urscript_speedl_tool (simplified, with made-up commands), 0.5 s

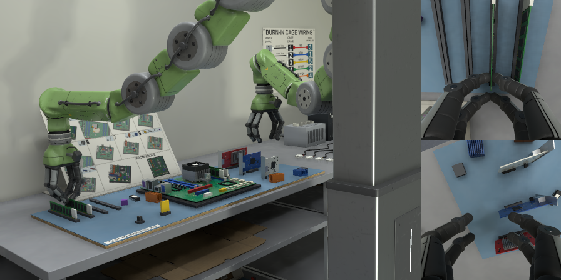R 177 278 1698, 0 100 0, -87 0 -48, 56, tips 19 -36 146, 18 36 147, -18 36 147, -18 -36 147. L -411 357 1320, 0 100 0, -71 0 -71, 0, tips 19 8 147, 18 -8 147, -18 -6 147, -18 6 147. Base. Camera 1258, -1 16 99, 100 4 0

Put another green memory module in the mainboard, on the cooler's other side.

right: speedl(in_tool([0.000, 0.000, 0.000, 0.00, 0.00, 0.00]), a=5)
right: rq_move(142)
right: set_thumb([0.000, 0.000, 0.000])
right: set_index([0.000, 0.000, 0.000])
right: set_middle([0.000, 0.000, 0.000])
right: set_ring([0.000, 0.000, 0.000])
left: speedl(in_tool([0.003, -0.015, -0.055, 0.00, 0.00, 0.00]), a=5)
left: rq_move(255)
left: set_thumb([0.000, -0.022, -0.013])
left: set_index([0.000, 0.031, -0.020])
left: set_middle([0.000, 0.030, -0.021])
left: set_ring([0.000, -0.030, -0.021])
set_base([0.000, 0.000, 0.000])
